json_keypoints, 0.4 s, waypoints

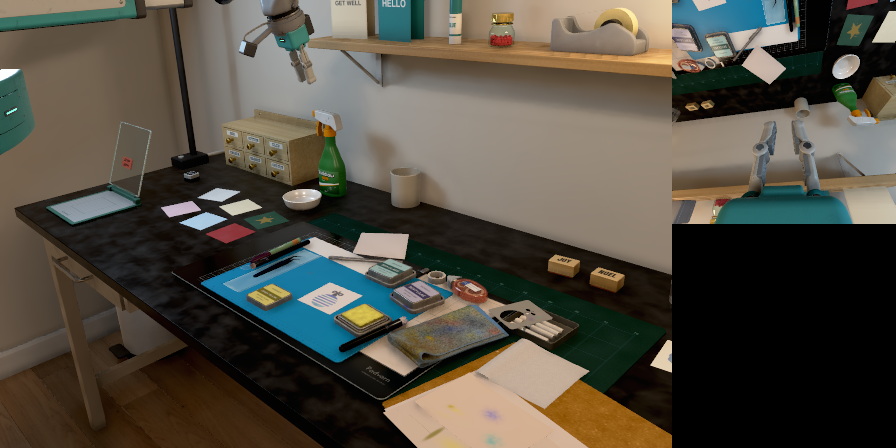R 514 489 378, 24 23 -94, -64 77 3, 17. Camera 632 -720 570, -6 92 -38, 100 4 -5
{"arm": {"points": [484.9, 461.0, 491.5, 525.5, 474.7, 377.9, 501.8, 503.1, 378.9]}}

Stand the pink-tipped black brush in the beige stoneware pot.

{"arm": {"points": [452.9, 489.6, 492.5, 497.8, 513.2, 382.2, 470.4, 538.1, 382.6]}}
